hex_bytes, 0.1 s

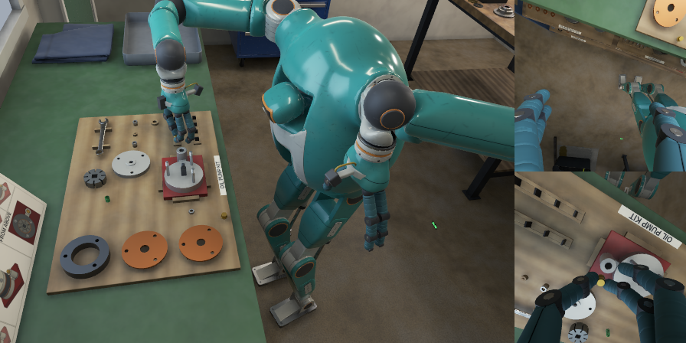R -166 709 862, 1 100 -2, 67 -2 -74, 15, tips 0 -11 145, 12 32 147, -12 11 146. L 214 557 483, -1 100 -1, -44 0 90, 126, tips 0 75 145, 12 -74 147, -12 -74 147. Base. Camera 822, 5 69 72, 100 -7 0

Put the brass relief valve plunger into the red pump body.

7FE82B864800800800FF0800800800800800800800800800800800800800800800000800800800800800800800800800800800800
